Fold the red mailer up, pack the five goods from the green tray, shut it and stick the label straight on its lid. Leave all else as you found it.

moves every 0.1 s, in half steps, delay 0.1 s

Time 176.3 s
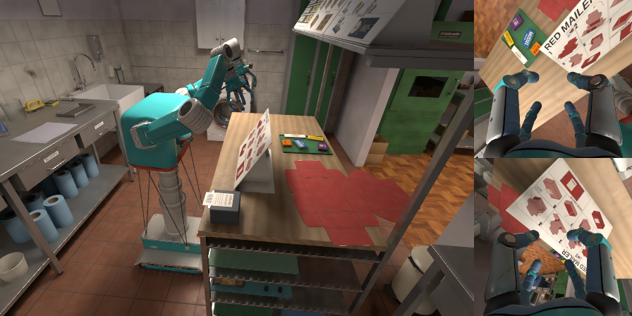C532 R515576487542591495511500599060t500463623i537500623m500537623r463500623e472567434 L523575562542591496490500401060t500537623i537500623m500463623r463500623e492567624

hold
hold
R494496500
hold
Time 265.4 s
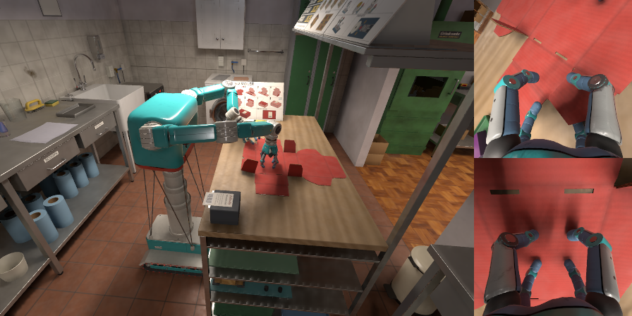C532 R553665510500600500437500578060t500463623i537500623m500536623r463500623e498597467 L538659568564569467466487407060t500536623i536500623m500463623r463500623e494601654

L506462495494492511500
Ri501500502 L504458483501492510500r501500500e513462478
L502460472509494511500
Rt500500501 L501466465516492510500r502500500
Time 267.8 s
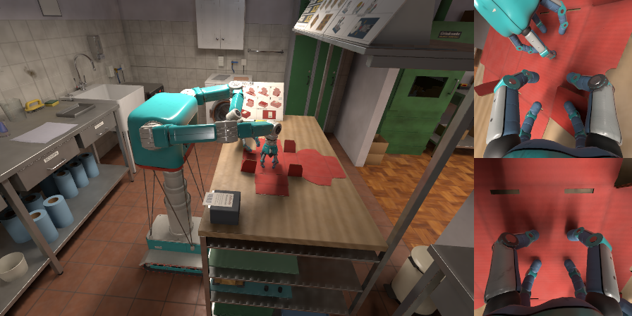C532 R553665510500600500437500578060t500463623i537500623m500536623r463500623e498597467 L534651539557573461445499417060t500536623i536500623m500463623r463500623e507594629

L509480519504480507500e498476494
Rm500504500 L507480518502482506500e496474493
Ri502500502 L506480516502482506500r500500499e497482497
L507482520502482506500r502500499e497486500
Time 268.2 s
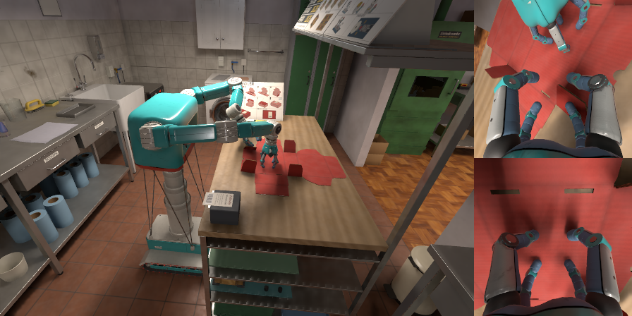C532 R553665510500600500437500578060t500463623i537500623m500536623r463500623e498597467 L536647542558576470456499410060t500536623i536500623m500463623r461500624e507590629

Rt500500499 L507488523502484506500
L505494527502486506500
L506494529501488504500
Rm500502501r501500500 L506494529501488504500r501500500
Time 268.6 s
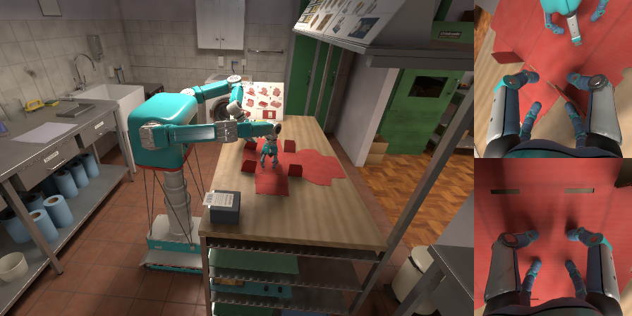C532 R553665510500600500437500578061t500463623i537500623m500538623r464500623e498597467 L537644548558579479467499406060t500536623i536500623m500463623r462500623e506587630

Rt500500501 L506496529503488503500
Rm500501501 L506498529503488503500
L508506543501490504500
L514514554500492503500
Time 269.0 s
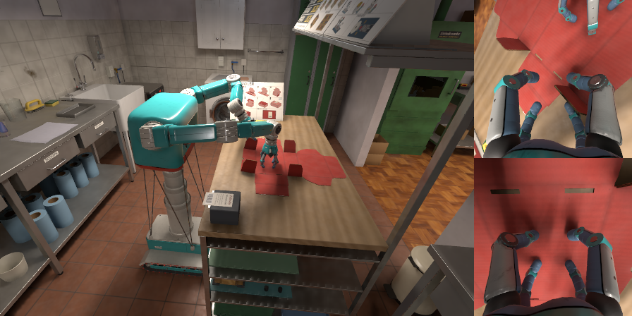C532 R553665510500600500437500578062t500463623i537500623m500538623r464500623e498597467 L538643555558580485476500403060t500536623i536500623m500463623r463500623e504586633

Ri501500503m500500501 L547510549499494498500
L584496533497498497500
Rr499500500 L600490527497500500500e495502510
Rr499500500 L602490523496500498500e500500500
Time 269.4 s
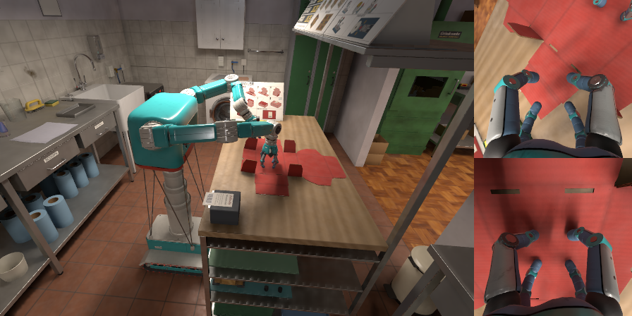C532 R553665510500600500437500578061t500463623i537500623m500538623r464500623e498597467 L548645564558580487480499402060t500536623i536500623m500463623r463500623e501588641

L603490512496500498500
Rm500499500 L603494501496500498500
Rt500500499 L603496488496500498500
L595496481496500498500
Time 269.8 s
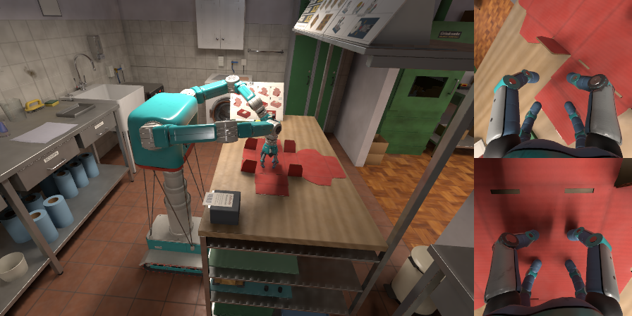C532 R553665510500600500437500578061t500463623i537500623m500538623r464500623e498597467 L570643567559579485480496402060t500536623i536500623m500463623r463500623e503590637

Ri501500502 L556498486
Rm500498500 L519500494
hold
Rt500500501m500498501
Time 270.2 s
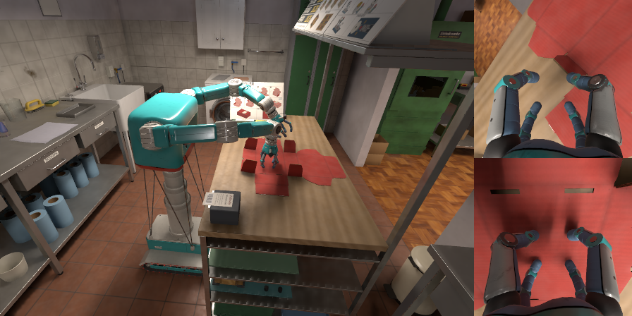C532 R553665510499600500437500578061t500463623i537500623m500538623r463500623e498597467 L583643564559579483480494402060t500536623i536500623m500463623r463500623e507593630

hold
Rm500497501
L503502500
L504502502
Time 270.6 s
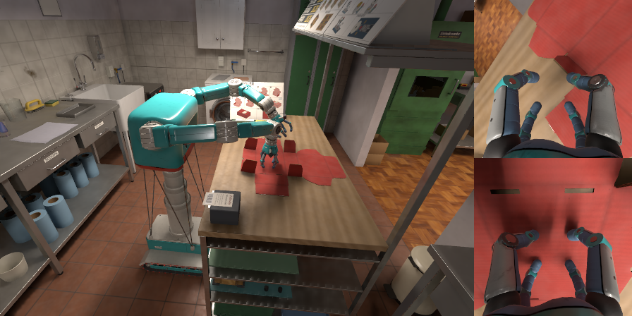C532 R553665510500600500437500578061t500463623i537500623m500538623r463500623e498597467 L583643564560578483480494402060t500536623i536500623m500463623r463500623e507593630

hold
Rm500496500 L503500500
hold
hold
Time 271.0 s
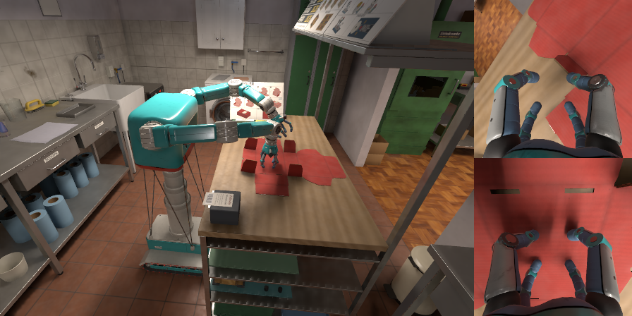C532 R553665510500600500437500578061t500463623i537500623m500538623r463500623e498597467 L583643565560578483480494402060t500536623i536500623m500463623r463500623e507593630

Ri500500502 L541502483499500498500
L576508466497500500500
Rm500495500 L557518459
Rt500500499 L521522463
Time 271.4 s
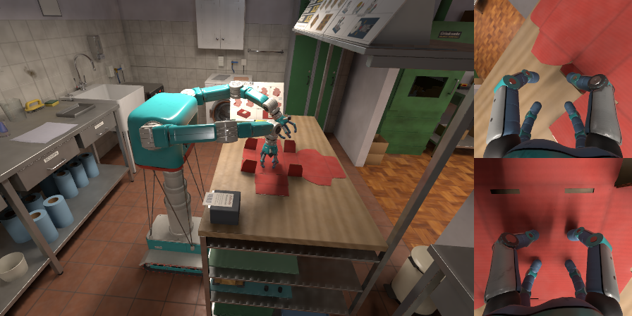C532 R553665510500600500437500577061t500463623i537500623m500538623r463500623e498597467 L592644561560578482480493402060t500536623i536500623m500463623r463500623e510596622

L502508466
L500492463502500499500
L497486457509504498500
Rt500500501m500494500 L497492450513508497500
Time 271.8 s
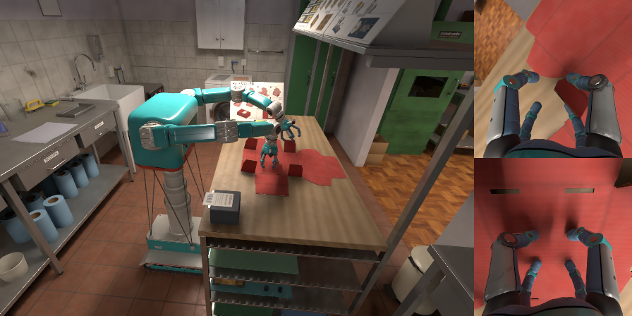C532 R553665510499600500437500577061t500463622i537500623m500538623r463500623e498597467 L594646553560578482480493402060t500536623i536500623m500463623r463500623e511597614

L497502447509512498500
L497508450503518500500
L496514456500524497500
Rm500494500 L494520460496530493500
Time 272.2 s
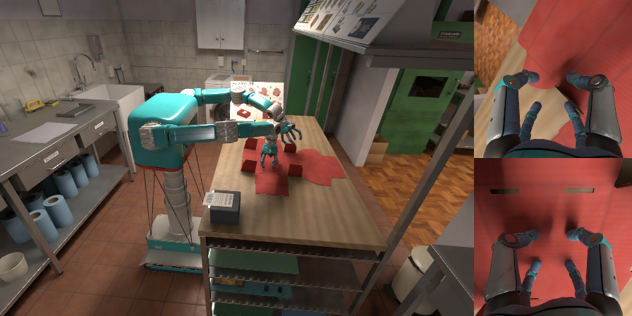C532 R553665510499600500437500577061t500463623i537500623m500538623r463500623e498597467 L593646542559578482471500404060t500536623i536500623m500463623r463500623e512598605

L494524466495532491500
L493528474494530490500
Rm500493500 L495530478494532490500
L496530483495530494500
